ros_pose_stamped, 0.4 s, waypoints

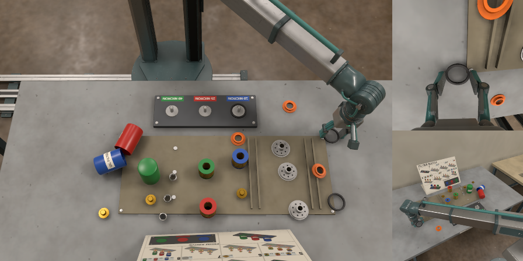R 646 580 12, 2 -12 -99, 0 -99 12, 53. Base. Camera 1167 167 1167, -42 -2 -91, 0 100 -2
pose: {position: {x: 0.6460, y: 0.5799, z: 0.0122}, orientation: {x: 0.998, y: 0.000, z: 0.008, w: 0.059}}
gripper: {position: 0.0526}
base: {forward: 0.0000, left: 0.0000, turn_left: 0.000}

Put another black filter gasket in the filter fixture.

pose: {position: {x: 0.6456, y: 0.5768, z: 0.0271}, orientation: {x: 0.998, y: 0.000, z: 0.008, w: 0.056}}
gripper: {position: 0.0481}
base: {forward: 0.0000, left: -0.0001, turn_left: 0.000}
